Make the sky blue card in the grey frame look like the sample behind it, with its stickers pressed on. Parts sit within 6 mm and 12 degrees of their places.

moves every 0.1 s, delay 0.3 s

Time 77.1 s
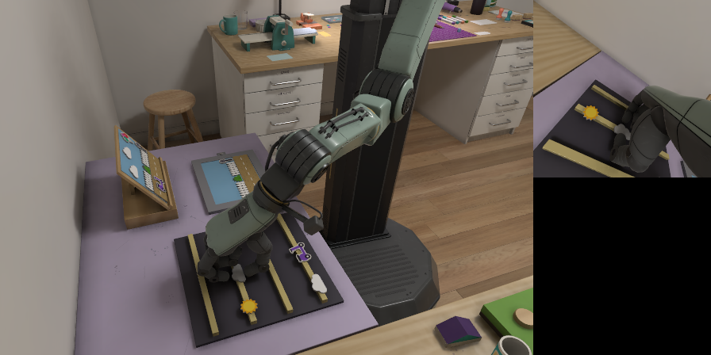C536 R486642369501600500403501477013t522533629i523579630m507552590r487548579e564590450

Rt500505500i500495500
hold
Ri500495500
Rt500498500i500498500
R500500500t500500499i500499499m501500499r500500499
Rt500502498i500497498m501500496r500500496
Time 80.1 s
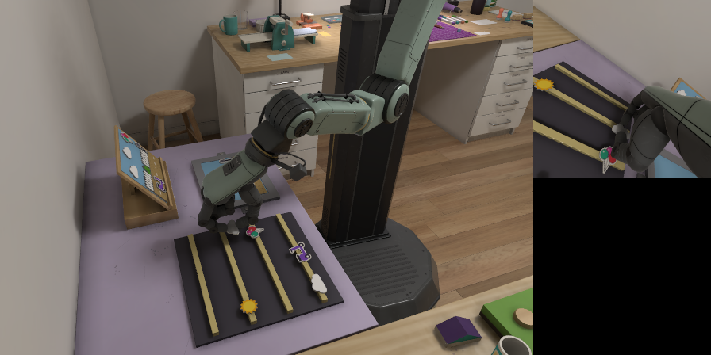C536 R481637397500600500403500477006t522537629i524572631m508553578r487550570e568599466

R492504548
R493508544
R495512532
R498514518
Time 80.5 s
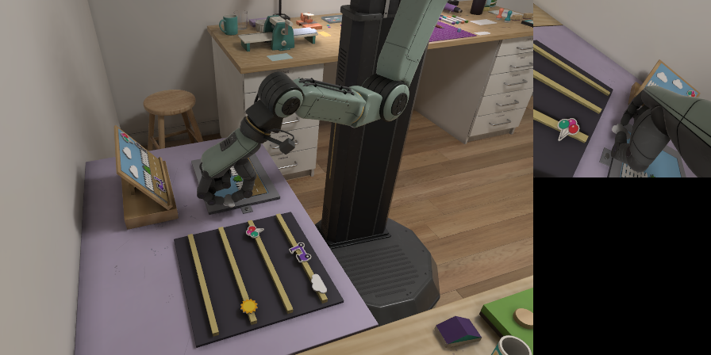C536 R477637419500600500402500478006t522537629i524572631m508553578r487550570e572604477

R499510507500501500500
R500504502
R500500500
hold
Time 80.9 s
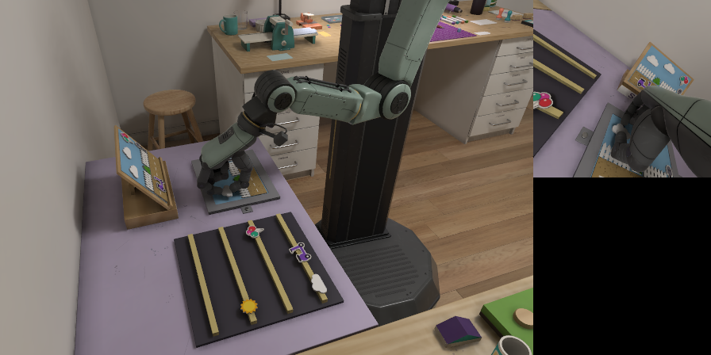C536 R475642431501600500402501478006t522537629i524572631m508553578r487550570e575606484

hold
R500502500500499500500
R499505500500498500500t500503499i500497498r500501500
Rt500501500i500499500r500501500
R500501501t500499500i500501500r500499500
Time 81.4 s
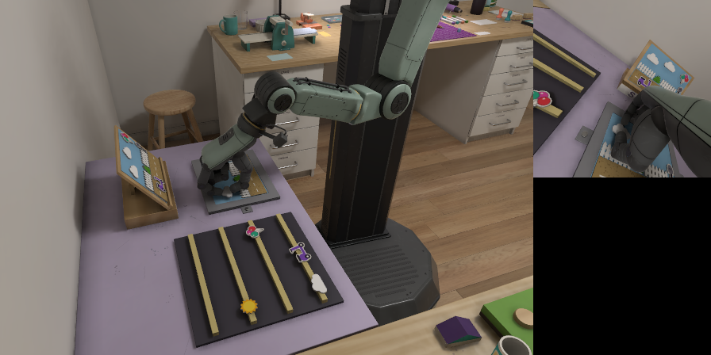C536 R475643431501600500402501478006t522537629i524572631m508553578r487550570e576606484

Rr500499500
Rt500498500i500502500
Rt500496500i499505500m500499504r500499504
Ri499506500m500500507r500499507
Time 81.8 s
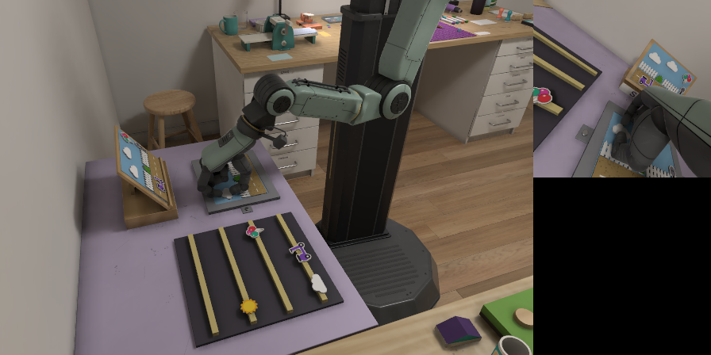C536 R475644431501600500403501477007t522537629i524572631m508553578r487550570e576606484

Rt500498500m500499508r500499507
Rm500500507r500500505
Rr500500503
hold
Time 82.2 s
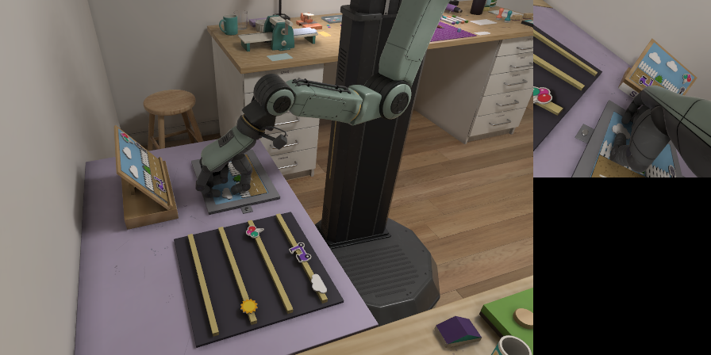C536 R475644431501600500403501477013t522533629i523577631m508553583r487549575e576606484

hold
R500496500
R499494500
R496495499499500504500
R493498499499500508500r500500501
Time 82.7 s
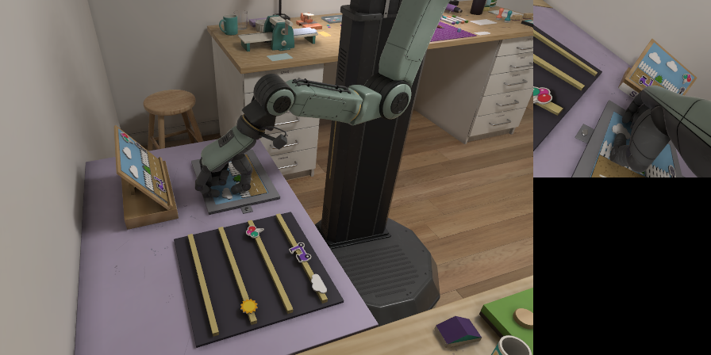C536 R475644431501600500403501477013t522533629i523579631m508552589r487549579e576606484

R491499498498500509500m500500501
R491499498498500509500
R494502499499500506500
R498504500
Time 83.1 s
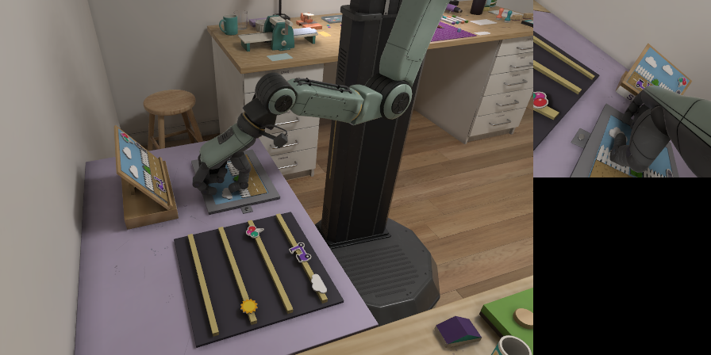C536 R473642431495600499403495477013t522533629i523579631m508552589r487549579e577606485

R500503500
hold
Rt500501500
R500501500
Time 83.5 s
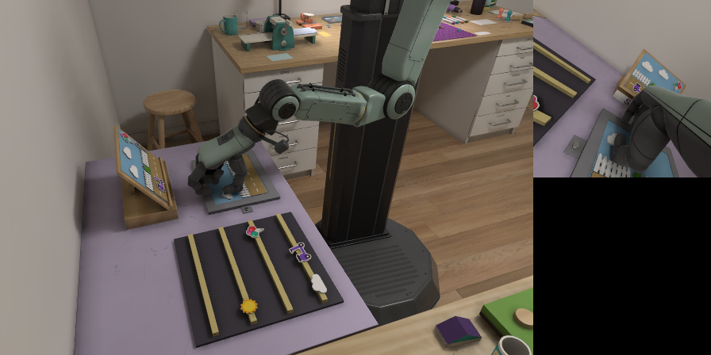C536 R470643430486599497404486477013t522533629i523579631m508552590r487549580e579607486

R500502500
hold
R500502500
R500503500
R500504500t500499501
R500506500
R500509500
R500510500
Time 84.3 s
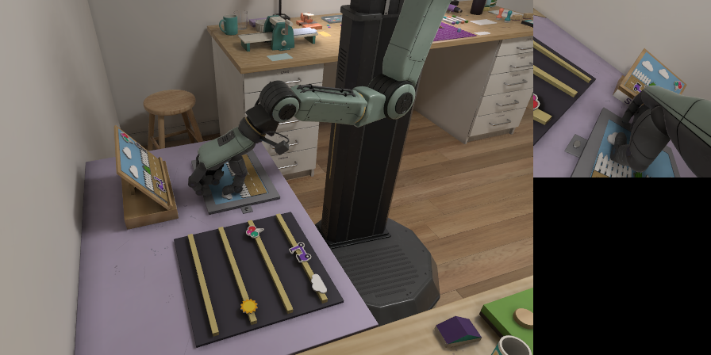C536 R470643430486599497404486477012t522535628i523579631m508552590r487549580e579607486

R500504500t501498503
R499497500
R498496501t501497503
R498499501
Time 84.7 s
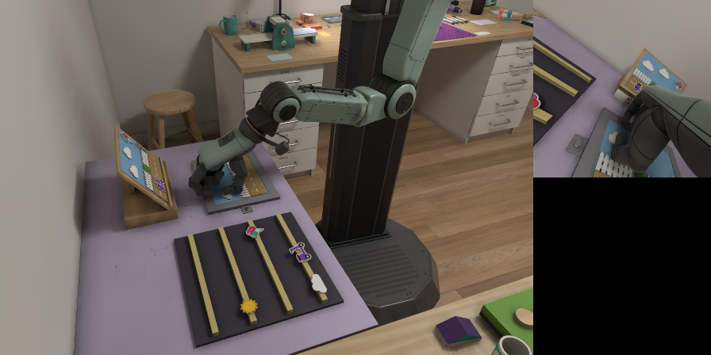C536 R470643430486599497404486477011t522535627i523579631m508552590r487549580e579607486

Rt500499500
R500501500
hold
R499502500t500500499
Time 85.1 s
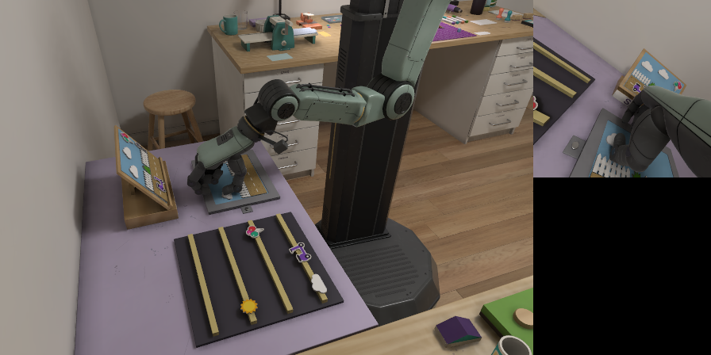C536 R470642430487599497404486477013t523533630i523579631m508552590r487549580e578607486

hold
R500502500t499501500
R500502500t499501500
R500503500
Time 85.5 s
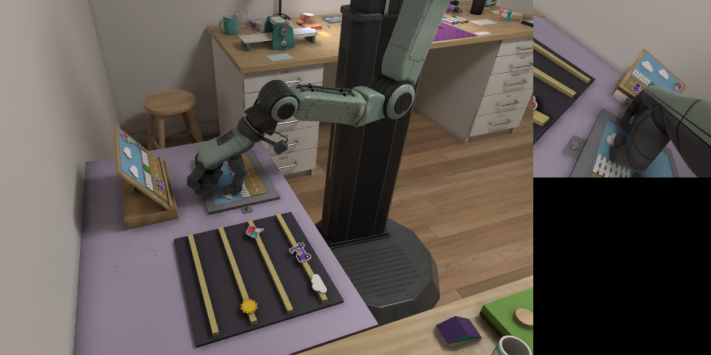C536 R470643430486599497404486477014t523533629i523579631m508552590r487549580e578607486

R500504500
R500506501
R500509501
R500512501t500499502
hold
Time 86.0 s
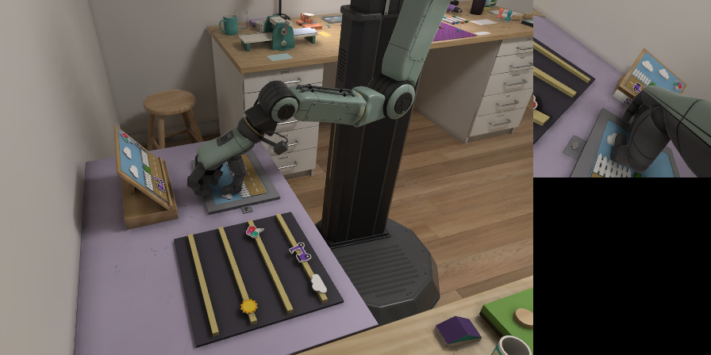C536 R470643430486599497404486477012t522535628i523579631m508552590r487549580e578607486

Rt500498504
R499511500
hold
R499510501t501497505
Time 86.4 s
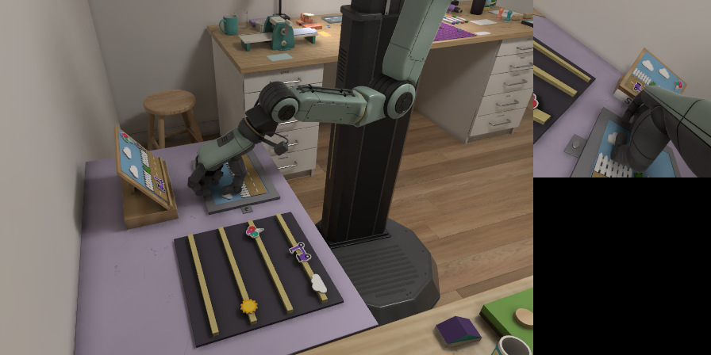C536 R470643430486599497404486477011t522536626i523579631m508552590r487549580e578607486

R499500501
R500490499500501500500t501494505i500502499
R505485492500504499500t500489505i499505500
R512484483500508498500t500494501
R519490473500512497500t500499497
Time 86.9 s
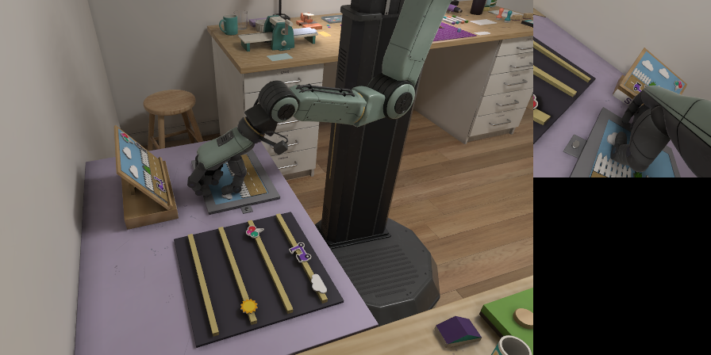C536 R470643430487599497404486477011t522536628i523579631m508552590r487549580e578607486

R523494464500515496500i500501500
R525498461500516495500
R526500460500517494500
R527502461500517494500
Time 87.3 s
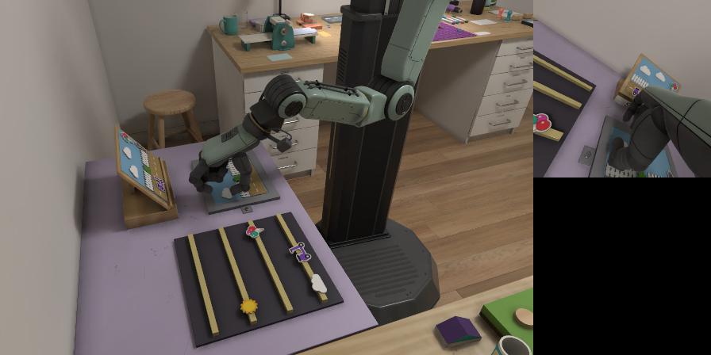C536 R475637424490599498401489489022t522527632i523583631m508552590r487549580e577606482

R525503463500515495500
R518507473500512496500
R511510483500508497500
R505510492499504498500
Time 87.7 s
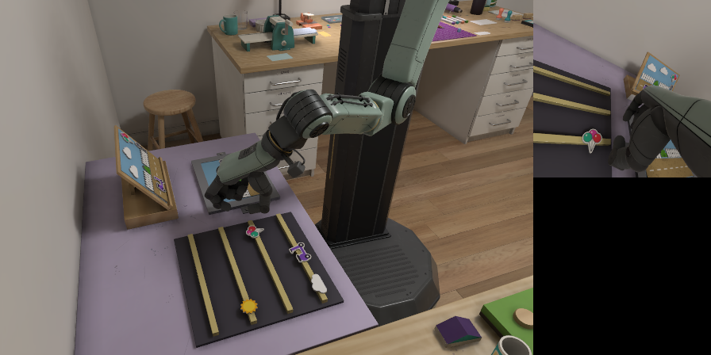C536 R487637407497600500401497514020t522529629i523584631m508552590r487549580e574602469

R502507498
R500504500
hold
R500500500
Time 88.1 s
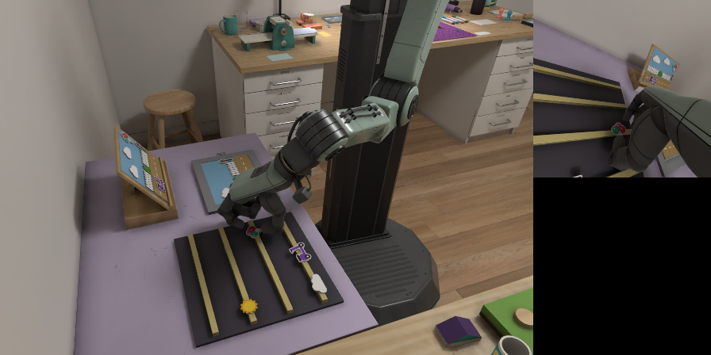C536 R493641398501600500404501528020t522529629i523584631m508552590r487549580e573599462

hold
Rt500502500i500498500
Rt500505500i501495500
hold
Ri501495500
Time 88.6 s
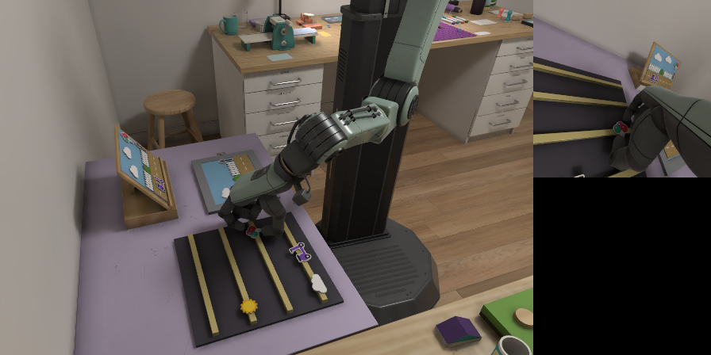C536 R493642398501600499404502527020t522529629i523584631m508552590r487549580e573600462

Rt500498499i500499499
Rt500500499i500498499m500500498r500500498
Rt500501499m500499496r500500496
Rt500503499i500497499
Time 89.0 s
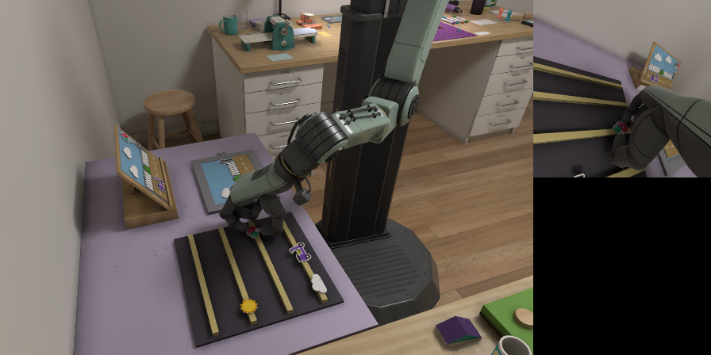C536 R493642398501600499404502527015t522532629i523579631m508552590r487549580e573600462

Rt500504499i500497499m500500496r500500496
Rm500500496r500500497
Rm500500496r500500497
Ri501496499m500500496r500501497
Rm500500497r500501497
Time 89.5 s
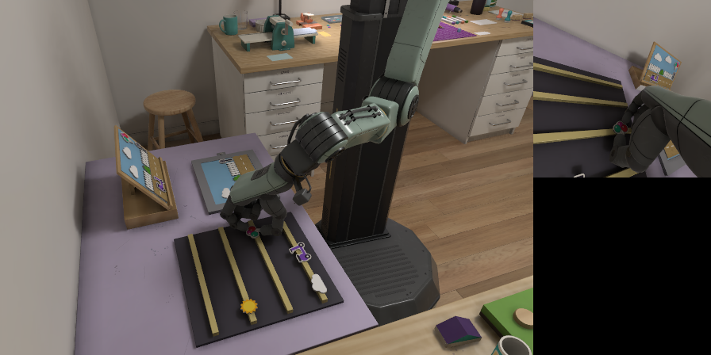C536 R493642398501600499404501527014t523532629i523577630m508552585r487549575e573600462

R499498501
R499495500m500501498r500501498
R500492500
R501490500
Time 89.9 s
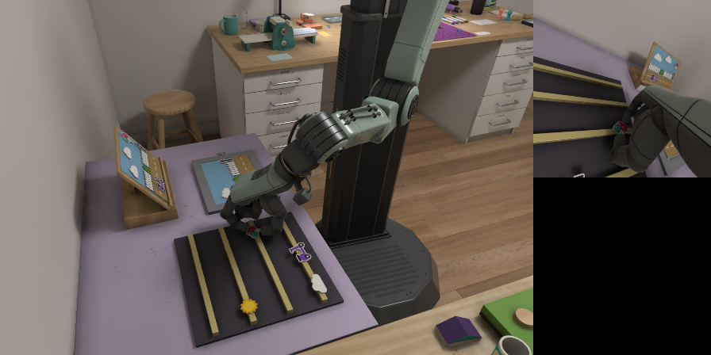C536 R493642398501600499404501527013t523532629i524577630m508552580r487550571e573600462

hold
R500498500
hold
hold
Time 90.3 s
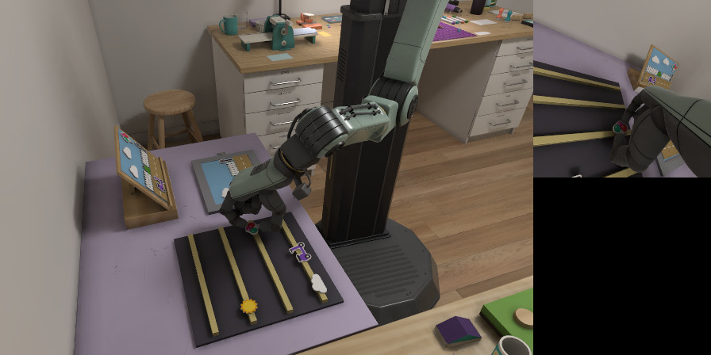C536 R493639398501600499404501527014t523533629i524578631m508553578r487551570e573599462

R494497512
R488495525
R483496538501500501500
R480499546
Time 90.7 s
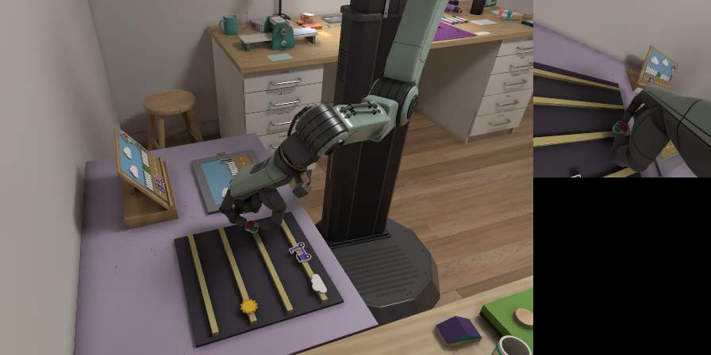C536 R493638398501600499404501527014t523533629i524578631m508553578r487551569e573599462

R479500549
R478500549500501502500
R478500549
R478500549501500502500
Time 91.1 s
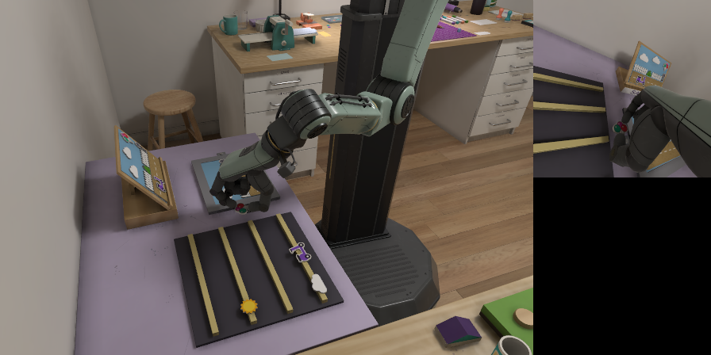C536 R485637413501600500404501527014t523533629i524578631m508553578r487551569e573602470

R478500549
R478500548501500502500
R478503548
R480507545501501501500
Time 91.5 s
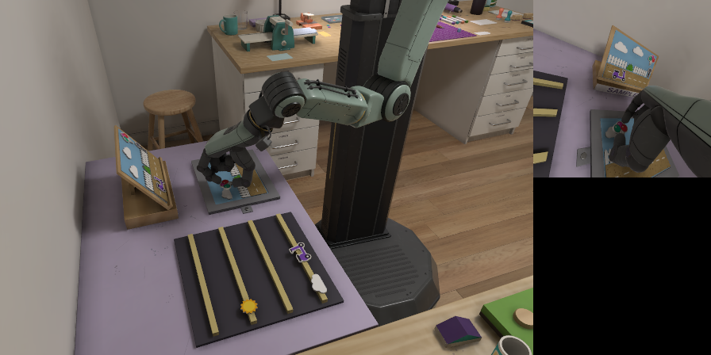C536 R475637435499600500404499528014t523533629i524578631m508553578r487551569e573604479

R485512533501501501500
R492515519
R497510508
hold
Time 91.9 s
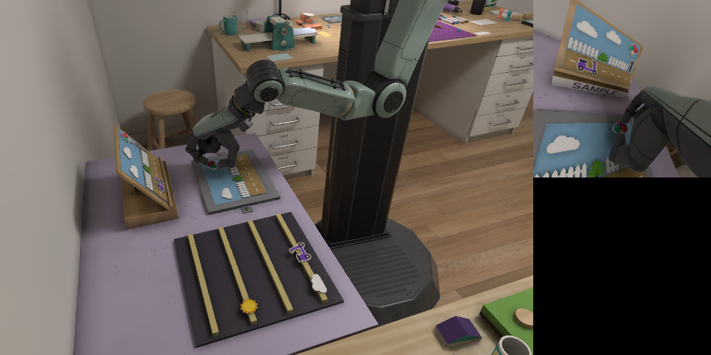C536 R465638456497600501404497528014t523533629i524578631m508553578r487551569e572605486

R500500499500500501500
hold
hold
R500503500
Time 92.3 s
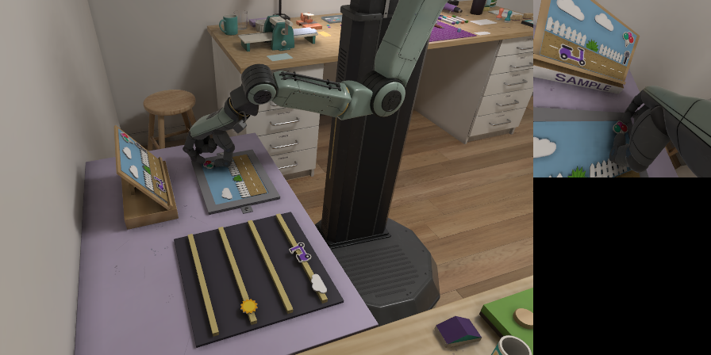C536 R463642461497600501404496528014t523533629i524578631m508553578r487551569e573606487

R500505500i500497499
Rt500501500i500499500
Rt500499500i500501500
hold
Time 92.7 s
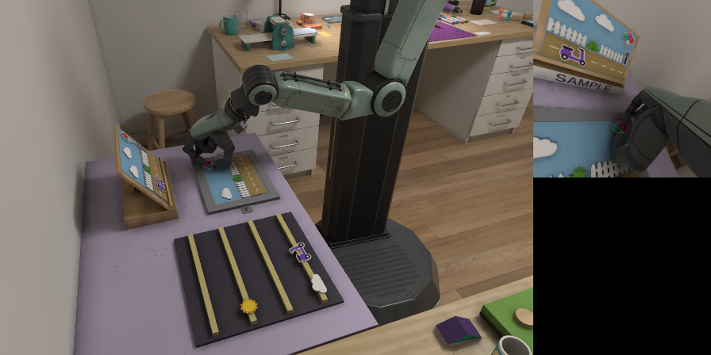C536 R463643461496600501404496528014t523533629i524578631m508553578r487551569e573606488

Rt500498500i500501500
Rt500496500i499505500m500499504r500499504
Rt500497500m500500507r500499506
Rm500500507r500499507
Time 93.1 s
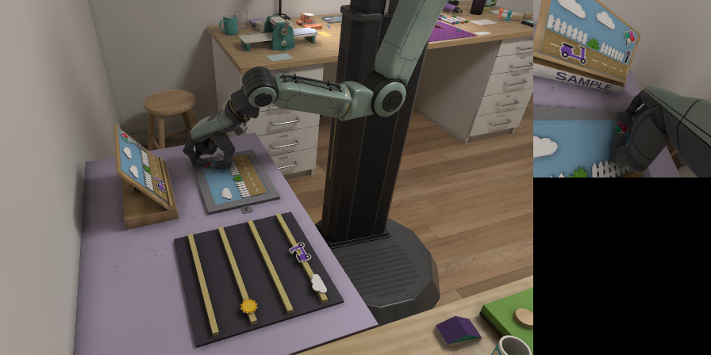C536 R463644461496600501404496528015t523532629i524578631m508553578r487551569e573606488

Rt499500500m500500507r500499506
Rr500499504
hold
Rr500500501
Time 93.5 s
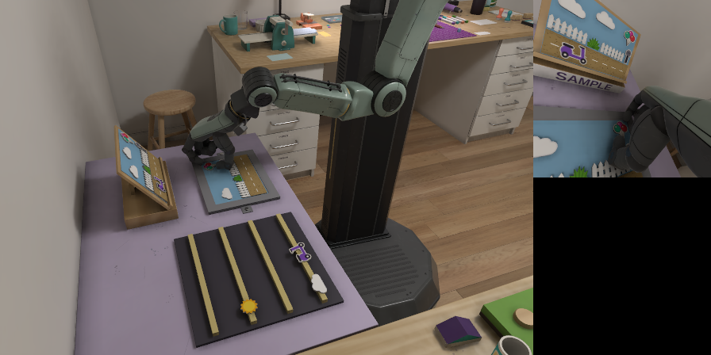C536 R463644461496600501404496528020t523529629i523583631m508553585r487549575e573606488

Rr500500501
hold
R500497500m500500501
R498494500501500501500
R488494504502500505500
R479497507503500509500
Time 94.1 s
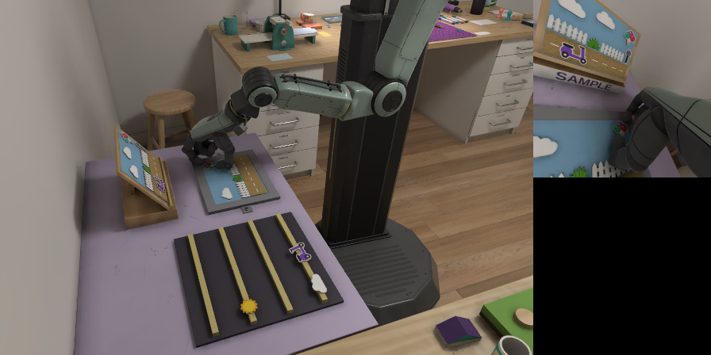C536 R463644461496600501404496528020t522529629i523583631m508552589r487548580e573606488

R484501506502500507500
R495503502
R500502500
hold
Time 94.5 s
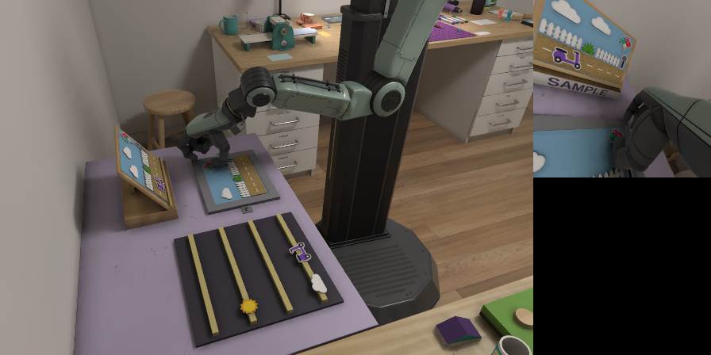C536 R458642462489599503405489528020t522529629i523583631m508552590r487548580e572605487

R500501500
R500502500t500501500
hold
R500502500t501501500
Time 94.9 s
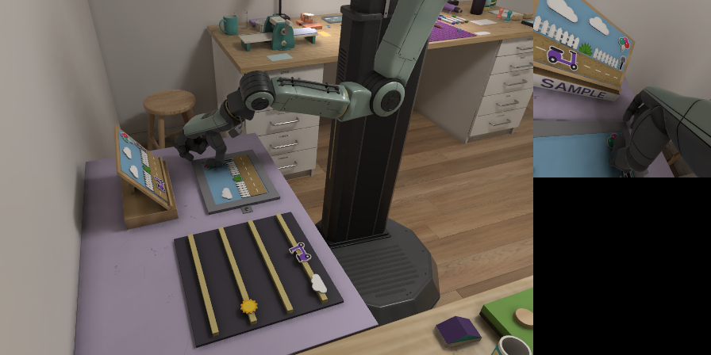C536 R456643463487599504405486528020t522529629i523583631m508552590r487548580e572606488

R500503500
hold
R500504500
R500506500
R500509500
R500510500t501499501
R499504500t501499502
R499496500t501498503
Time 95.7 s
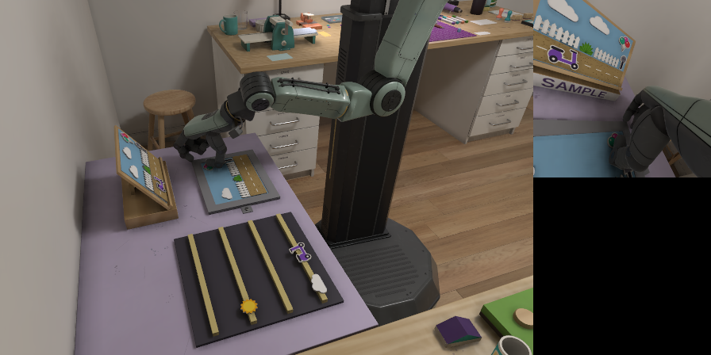C536 R456643463487599504405486528018t522530627i523583631m508552590r487548580e572606488

R498496500t501498503
R499499499
R500500499t500500499
Rt500500499
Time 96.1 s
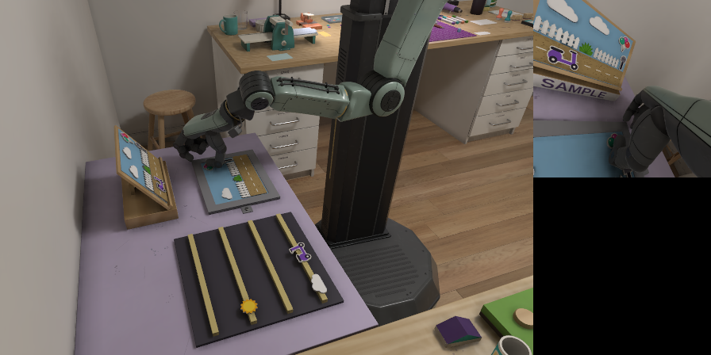C536 R456642463487599504405487528019t522530629i523583631m508552590r487548580e572606487

R499501500
hold
R500501500
hold
